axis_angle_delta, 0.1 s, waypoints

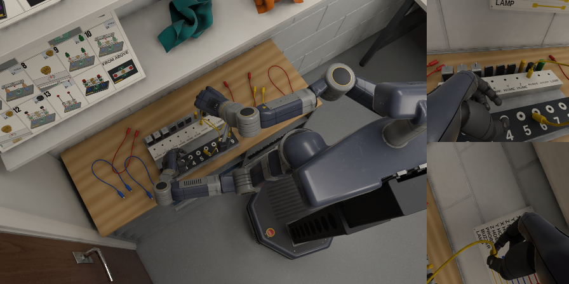R 363 412 389, 49 -6 -87, 60 74 29, 2, tips 16 34 124, 16 58 125, 7 45 63, -10 43 56, -22 41 51. L 296 517 88, 18 -66 -73, -97 -26 0, 11, tips 15 -29 124, 15 -66 125, 7 -44 74, -10 -40 66, -22 -39 60. Base. Camera -116 538 1444, 31 -10 -95, -30 -96 1

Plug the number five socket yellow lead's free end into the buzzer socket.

right position: 0.5 1.1 1.1; rotation: -0.26 -0.94 0.21 0.7; gripper: 0.0; thumb: 0.2 1.7 -0.6; index: 0.3 -1.7 -0.6; middle: 0.0 0.0 0.0; ring: 0.0 0.0 0.0; little: 0.0 0.0 0.0
left position: -0.3 1.3 0.5; rotation: 0.40 -0.45 -0.80 0.8; gripper: 1.1; thumb: 0.0 0.0 0.0; index: 0.0 0.0 0.0; middle: 0.0 0.0 0.0; ring: 0.0 0.0 -0.1; little: 0.0 0.0 0.0
base: 0.0 0.0 0.0
